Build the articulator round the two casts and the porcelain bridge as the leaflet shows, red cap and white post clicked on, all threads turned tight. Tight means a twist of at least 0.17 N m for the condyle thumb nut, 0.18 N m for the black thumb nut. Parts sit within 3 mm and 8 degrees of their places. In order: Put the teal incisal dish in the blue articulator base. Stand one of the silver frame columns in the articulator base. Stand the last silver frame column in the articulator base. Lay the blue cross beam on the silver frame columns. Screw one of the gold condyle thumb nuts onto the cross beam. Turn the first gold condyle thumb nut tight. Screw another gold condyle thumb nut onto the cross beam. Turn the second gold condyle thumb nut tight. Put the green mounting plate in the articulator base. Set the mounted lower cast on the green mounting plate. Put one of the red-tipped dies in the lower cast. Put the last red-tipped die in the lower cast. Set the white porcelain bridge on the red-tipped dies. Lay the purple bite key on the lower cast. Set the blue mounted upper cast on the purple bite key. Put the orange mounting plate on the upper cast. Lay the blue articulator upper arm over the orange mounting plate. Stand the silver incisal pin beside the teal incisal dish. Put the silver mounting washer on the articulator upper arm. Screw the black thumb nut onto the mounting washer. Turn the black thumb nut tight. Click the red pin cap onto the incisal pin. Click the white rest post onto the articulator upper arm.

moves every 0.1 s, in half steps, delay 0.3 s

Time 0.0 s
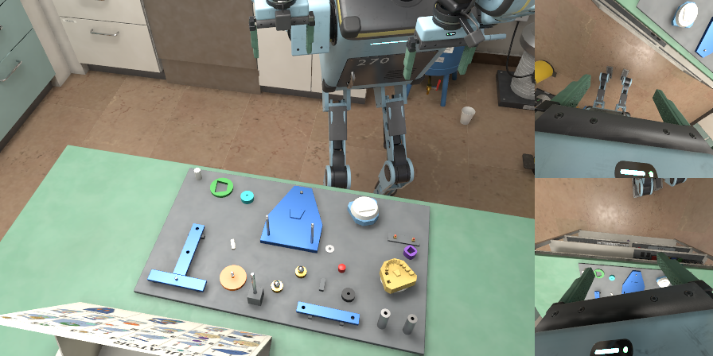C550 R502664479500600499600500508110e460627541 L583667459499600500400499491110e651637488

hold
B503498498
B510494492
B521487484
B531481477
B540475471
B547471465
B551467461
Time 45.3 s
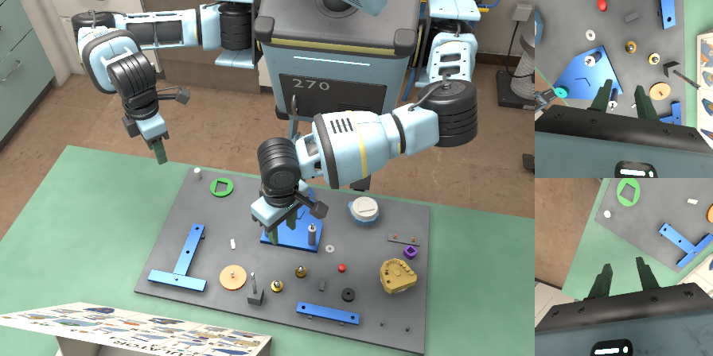C550 R431691427500600499552499415042e392656491 L500709383500600500430500428040e574645403

L553532419498462499500
L549532424498464499500
L538524439500472500500
L527518458500480500500
L514510477498488499500
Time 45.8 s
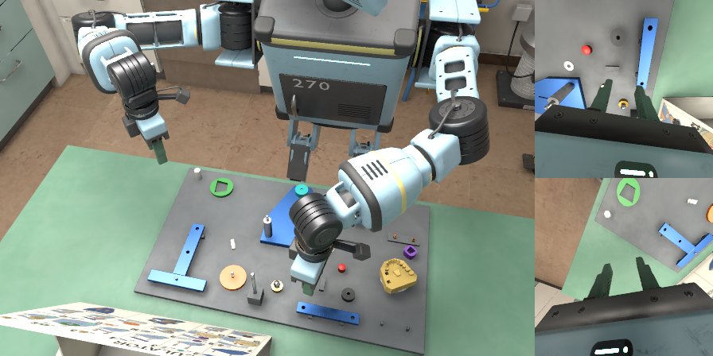C550 R431691427499600499552499415042e392656491 L515719359500600500461500408040e579653400

hold
L501500498
hold
hold
hold
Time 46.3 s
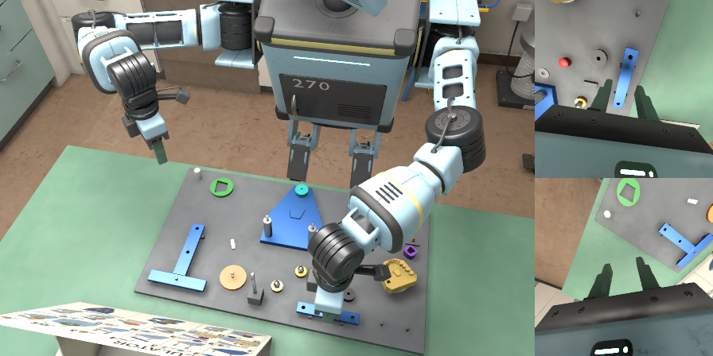C550 R431691427499600499552499415042e392656491 L521723349500600500477500403040e579658399

L500508500
L497518501
L497528501501502503500
L498532499
L500526500
L498514499
L498506499
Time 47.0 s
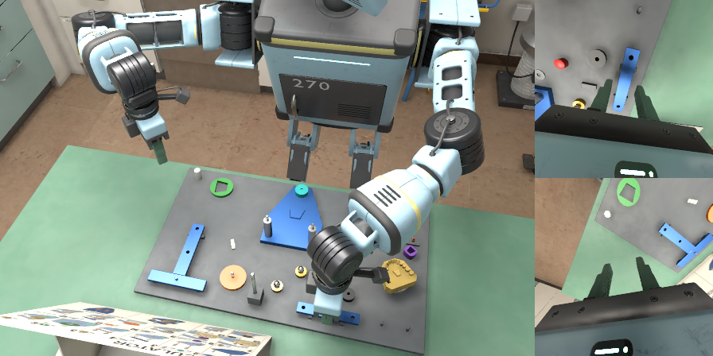C550 R431691427499600499552499415042e392656491 L520726349500600500477500403040e579660399

hold
hold
L499500502500500500476
hold
hold
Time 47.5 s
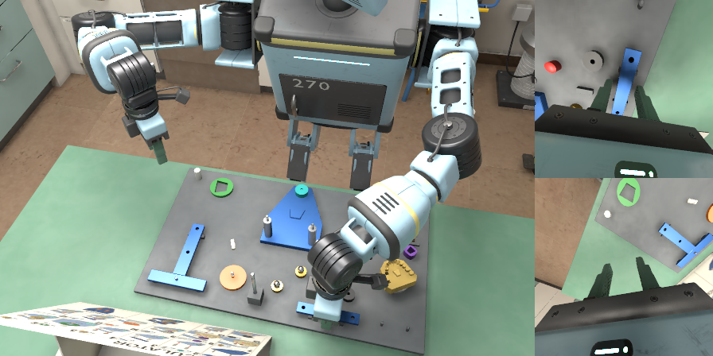C550 R431691427499600499552499415042e392656491 L520730349499600500476500403040e578662399

hold
hold
L500500500500500500494
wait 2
L500496500
L499490502
L496480513
L488470530e513466500
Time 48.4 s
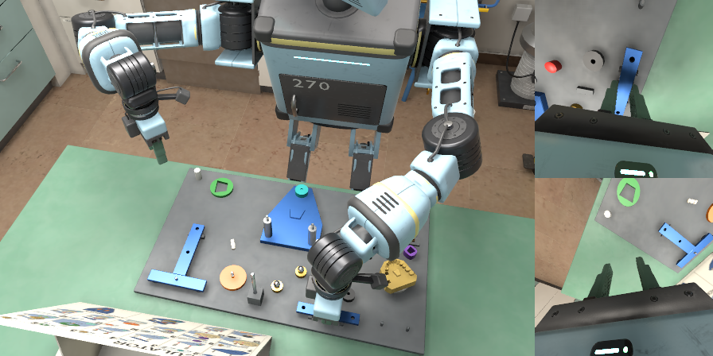C550 R431691427499600499552499415042e392656491 L520730349499600500476500403021e578662399

L478460554
L470452576
R500498500 L463446589
L462448593
L459448596
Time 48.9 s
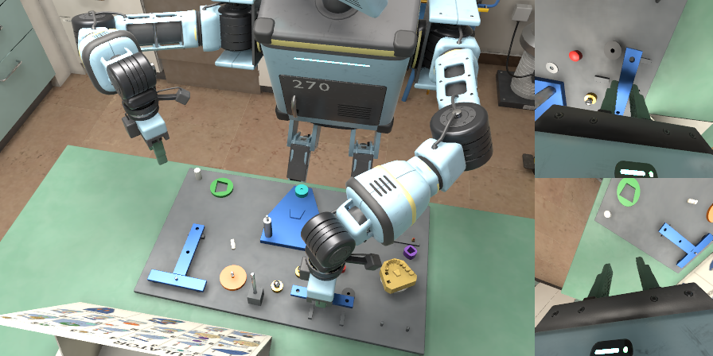C550 R431691427500600499552499415042e392657491 L517723358499600500476500403021e581655399

L459452596
L463464589502500501500
L467478580
L477494556e485484508
L487504533e490492505
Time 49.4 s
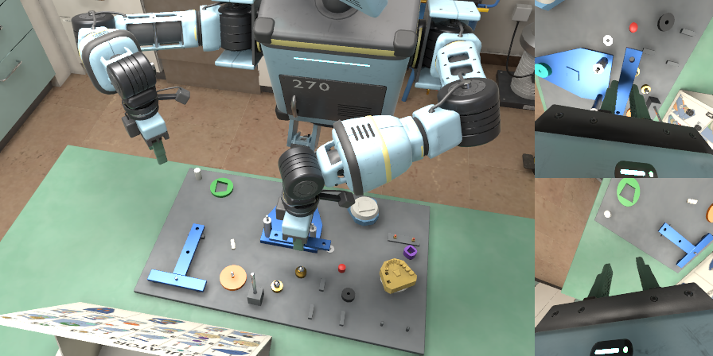C550 R431691427500600499552499415042e392656491 L506709383500600500476500403021e581643402

Le496498501
L499502504
hold
hold
hold
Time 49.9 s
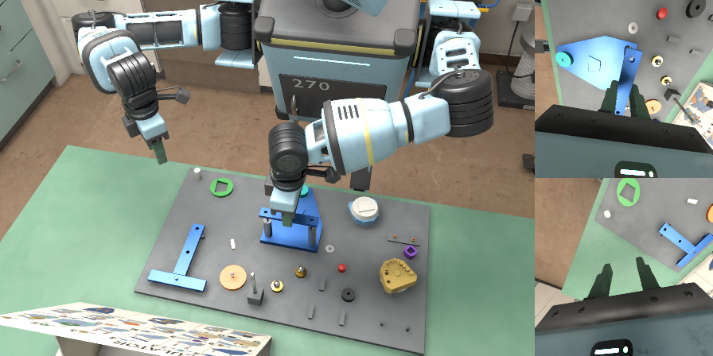C550 R431691427499600499552499415042e392656491 L502708394499600500476500403021e578639403

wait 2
L500502500
L501506503
L503510503
L502508501
L500506500
L500506500
L500508500
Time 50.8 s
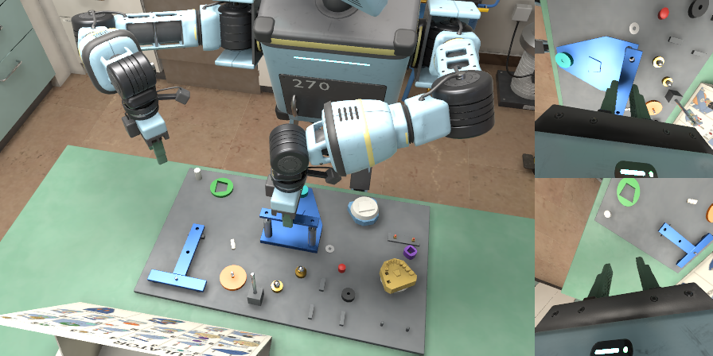C550 R431691427499600499552499415042e392656491 L503710394499600500476500403021e578640403

L500506500
L500506500
L500508500
L500510500
L500510500
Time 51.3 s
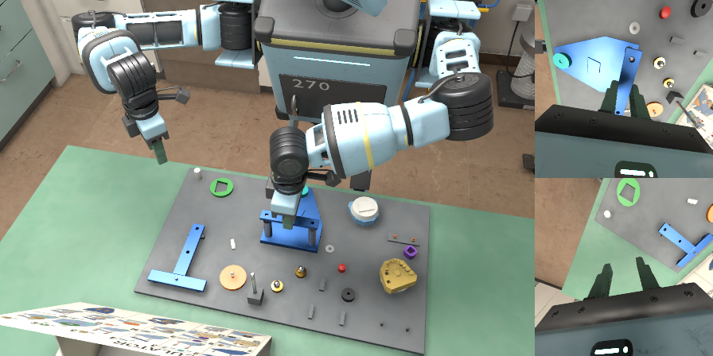C550 R431691427499600499552499415042e392656491 L502711394499600500476500403021e578641403

L500510500
L500510500
L500508500
L500504500
hold
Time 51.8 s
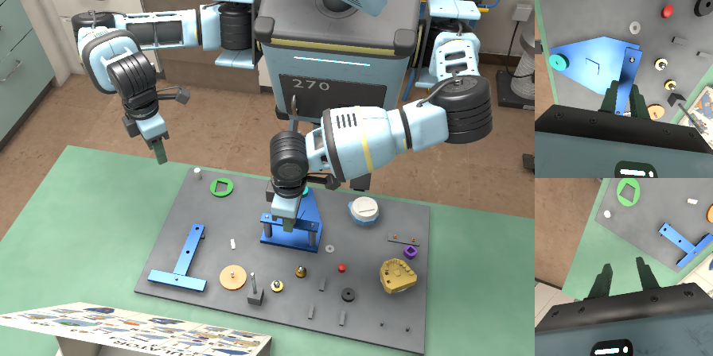C550 R431691427499600499552499415042e392656491 L503714394499600500476500403021e578642403

L500502500499500502500
hold
hold
L500502500500500500511
hold
hold
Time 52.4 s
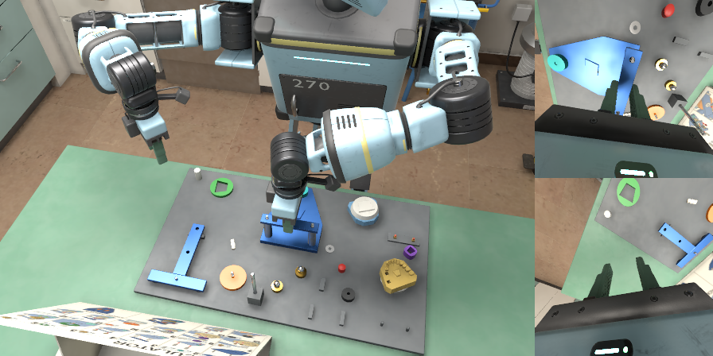C550 R431691427499600499552499415042e392656491 L503715394499600500476500403021e578642402

hold
L500498500
L500494500
L500486500
L500478500
L501474496500496500500
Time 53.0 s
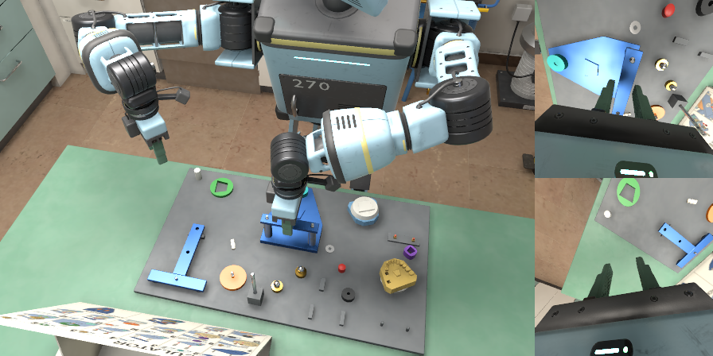C550 R431691427499600499552499415042e392656491 L503715394499600500476500403032e578643402

L503474486500486500500
L508478471500468500511
L514484454500448500500e504490501
L518496441500436500500e502494501
L517512438500432500500e499504497
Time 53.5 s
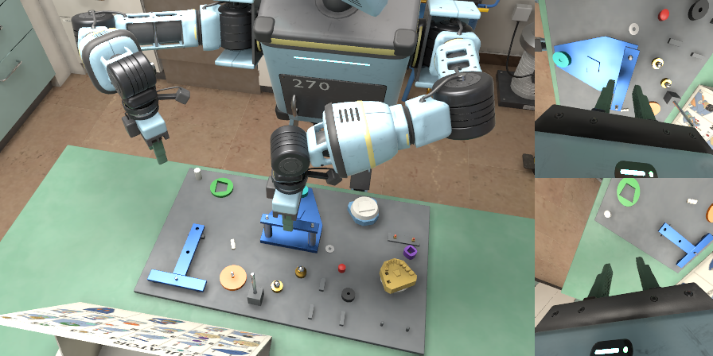C550 R431691427499600499552499415042e392656491 L503709393499600500481499402032e579640403

L515532442501436498500e495518496
L511552455501450498500e491526495
L508556469498466499500e494528494
L506548481498478499500
L504530489500490500500
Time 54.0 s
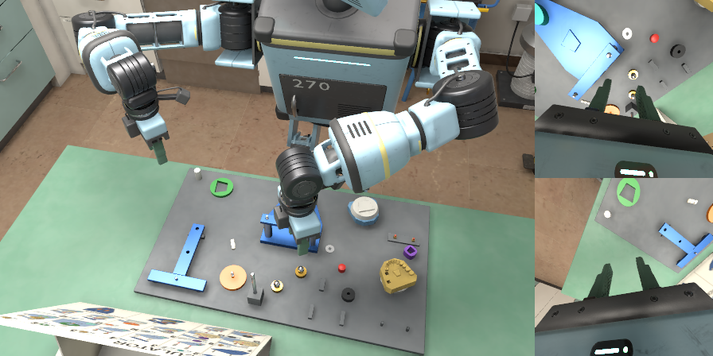C550 R431691427499600499552499415042e392656491 L507711379500600500536500407043e579641403

L501514498
L500504500499500502500
L500500500
hold
hold
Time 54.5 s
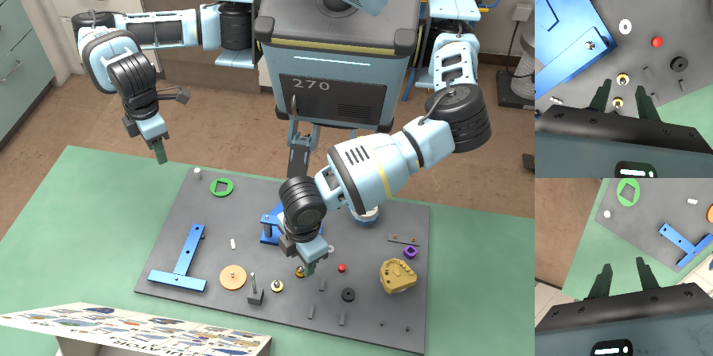C550 R431691427499600499552499415042e392656491 L508721374500600500552500415043e577646401

L499510502
L499524502501500498500
L499538502
L498544499
L500536500
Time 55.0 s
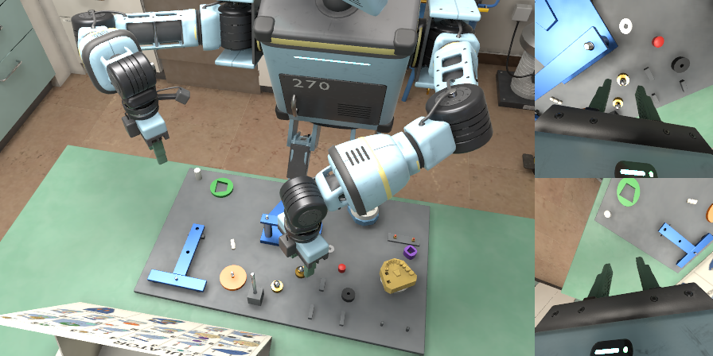C550 R431691427499600499552499415042e392656491 L508722374500600500552500415043e578647401

L500520500
L500508500
hold
hold
L500500500500498500460
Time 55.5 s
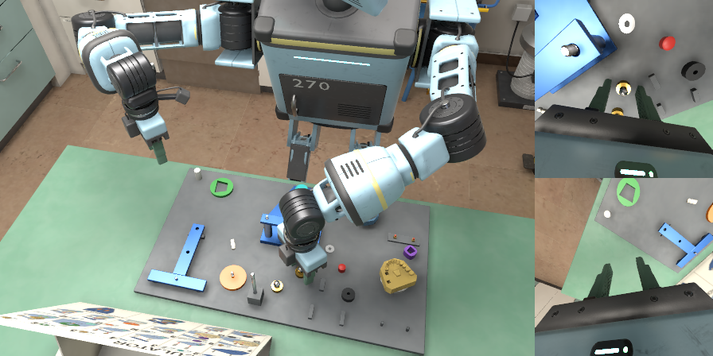C550 R431691427499600499552499415042e392656491 L508731374500600500552500415043e576652401

L500498500500498500460
L500498500500500500464
L500500500
hold
hold
